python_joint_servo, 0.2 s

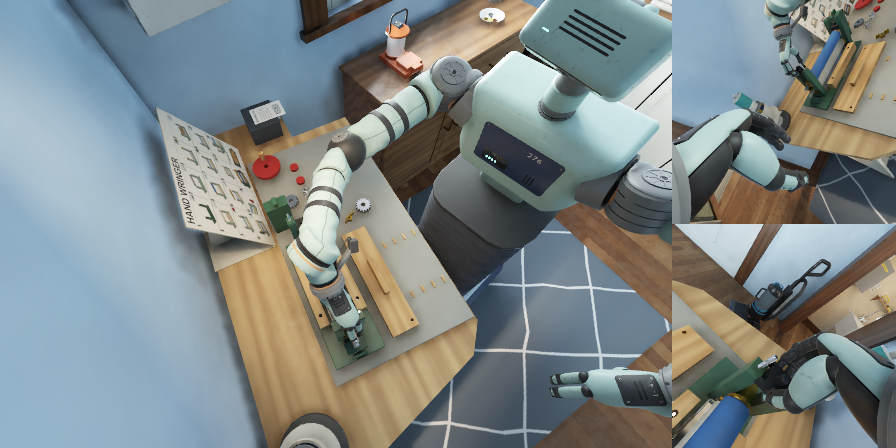R joints 88 29 -46 58 115 -88 -7, 626 -12 194, 0 1 -100, 29 96 1, 27, tips 14 19 104, 19 58 105, 3 59 105. L joints 108 105 -80 113 139 -73 12, 451 313 316, 0 0 -100, -76 65 0, 41, tips 13 -12 105, 18 -66 106, 3 -65 105. Torso joints 215. Base. Camera 698 88 875, -27 -37 -89, -74 67 -6
right.servo_j([1.527, 0.508, -0.803, 1.010, 2.008, -1.539, -0.114])
right.gripper.move(0.027)
right.move_thumb(0.014, 0.019, 0.104)
right.move_index(0.019, 0.058, 0.105)
right.move_middle(0.003, 0.059, 0.105)
left.servo_j([1.892, 1.838, -1.389, 1.979, 2.423, -1.283, 0.211])
left.gripper.move(0.041)
left.move_thumb(0.013, -0.012, 0.105)
left.move_index(0.018, -0.066, 0.106)
left.move_middle(0.003, -0.065, 0.105)
torso.move(0.215)
base.move(0.000, 0.000, 0.000)

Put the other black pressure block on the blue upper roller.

right.servo_j([1.523, 0.507, -0.804, 1.013, 2.003, -1.534, -0.116])
right.gripper.move(0.012)
right.move_thumb(0.016, 0.049, 0.093)
right.move_index(0.018, 0.041, 0.099)
right.move_middle(0.004, 0.049, 0.102)
